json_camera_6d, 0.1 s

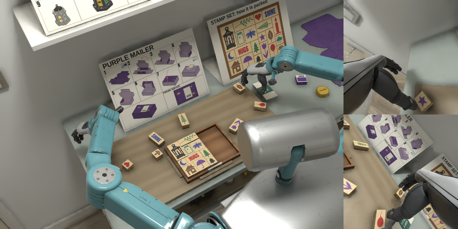R 326 -110 1453, 5 65 76, -73 -49 47, 67, tips 15 6 124, 21 88 126, 4 88 126. L -297 104 1365, 5 65 76, 94 23 -26, 87, tips 15 4 124, 21 -98 125, 4 -98 125. Base. Camera 1182, -5 -65 -76
{"right": {"position": [0.326, -0.110, 1.453], "rotation": [-0.681, 0.578, -0.450, -0.730, -0.492, 0.474], "gripper": 0.067, "thumb": [0.015, 0.006, 0.124], "index": [0.021, 0.088, 0.126], "middle": [0.004, 0.088, 0.126]}, "left": {"position": [-0.297, 0.104, 1.365], "rotation": [0.341, -0.721, 0.603, 0.939, 0.229, -0.256], "gripper": 0.087, "thumb": [0.015, 0.004, 0.124], "index": [0.021, -0.098, 0.125], "middle": [0.004, -0.098, 0.125]}, "base": [0.000, 0.000, 0.000]}

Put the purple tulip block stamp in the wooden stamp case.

{"right": {"position": [0.326, -0.110, 1.453], "rotation": [-0.681, 0.578, -0.450, -0.731, -0.492, 0.473], "gripper": 0.067, "thumb": [0.015, 0.005, 0.124], "index": [0.021, 0.088, 0.126], "middle": [0.004, 0.087, 0.126]}, "left": {"position": [-0.298, 0.104, 1.366], "rotation": [0.340, -0.721, 0.603, 0.939, 0.228, -0.257], "gripper": 0.087, "thumb": [0.015, 0.004, 0.125], "index": [0.021, -0.098, 0.125], "middle": [0.004, -0.098, 0.125]}, "base": [0.001, -0.050, 0.048]}
